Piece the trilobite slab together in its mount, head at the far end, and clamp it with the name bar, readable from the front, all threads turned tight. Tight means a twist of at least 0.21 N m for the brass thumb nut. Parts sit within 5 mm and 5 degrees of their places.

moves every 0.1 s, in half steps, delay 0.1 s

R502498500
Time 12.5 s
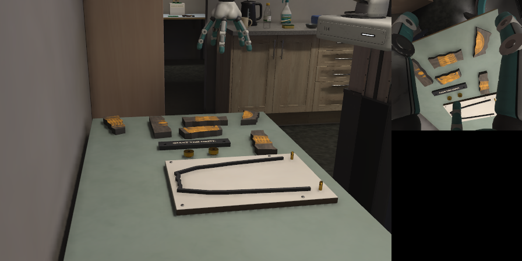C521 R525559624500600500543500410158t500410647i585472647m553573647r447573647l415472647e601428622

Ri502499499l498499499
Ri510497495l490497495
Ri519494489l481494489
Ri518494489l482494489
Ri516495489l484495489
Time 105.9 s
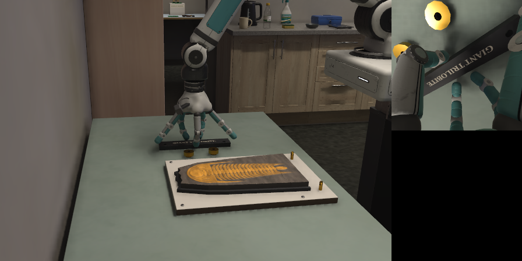C521 R499619548500600501483499599046t500469647i612463630m518525647r481525647l387464629e561475553

Rt500505500m497496500r504496500
R502500502t500505500m497496500r504496500
Rt500501500m500499500r501499500
Rt500506497i499500500m497495497r503495497l501500501
Rt500512494i497501503m494491495r505491495l504501503
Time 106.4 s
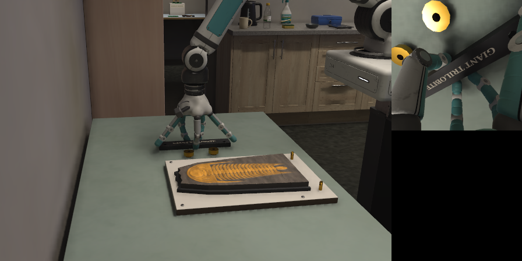C521 R499620548500600501483499599039t500472647i612463630m516522647r484522647l387464629e561476553

Rt500516491i494502506m492488493r507488493l507502506
Rt500515492i493503506m493489494
Rt500515493i493503505l506502505
R502490500i494502505l506502505
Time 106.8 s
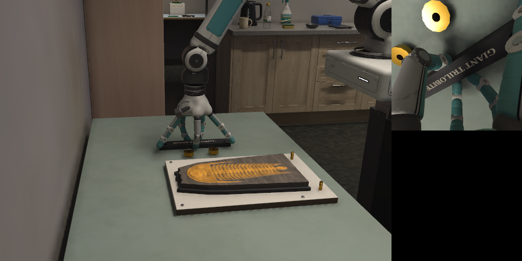C521 R499620548500600501483499599036t500474646i605466636m514521646r485521646l393466635e561476553

R502480500i494502504m494488495r506489495l506502505
R502464502i494502504l506502504
R502450502i496501502l503501502
R502450502i496501502
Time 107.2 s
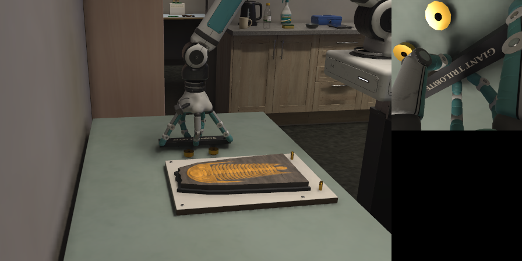C521 R499615548500600501483499599035t500474646i598468641m514521646r486521646l401468640e564472554

R502460500i496501502l503501502
R502476500i496502502r505489495
Ri496502502m495488494
hold
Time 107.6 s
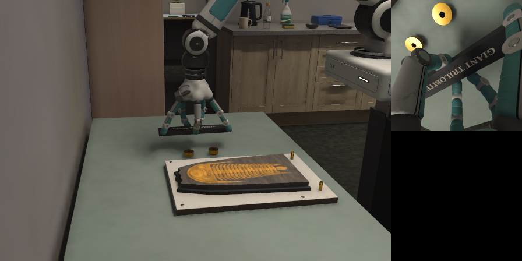C521 R499608548500600501483499599035t500474646i593470643m514521646r485521646l403469642e567469554

Ri496501502
hold
R512492494498494500500
R524486485498486500500
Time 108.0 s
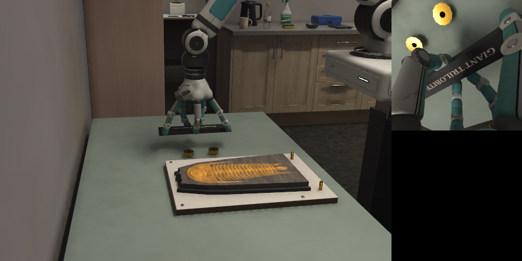C521 R500608547500600500482500598035t500474646i590471645m515521646r485521646l404469642e567468554

R545484467500472500500
R565486451500458500500
R582486439500448500500
R591488433500442500500
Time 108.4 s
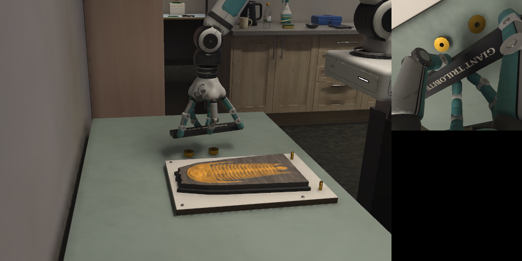C521 R512605537500600500455500589035t500474646i589471645m515521646r485521646l404469642e575462549

R594490429500438500500r504488495
R595494427498438498500
R595496427498440498500
R594498429498440500500
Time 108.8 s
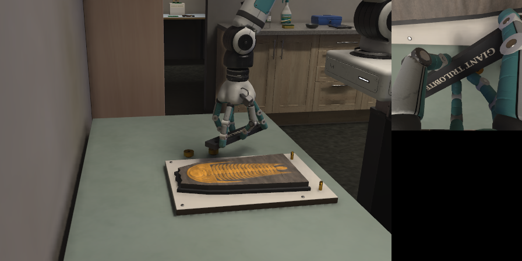C521 R532604521500600500420500560035t500473646i589471645m514521646r485520646l404469642e585456541

R596500430500438500500
R596502430500438498500m496488495
R595504427498438498500
R592506431498440500500
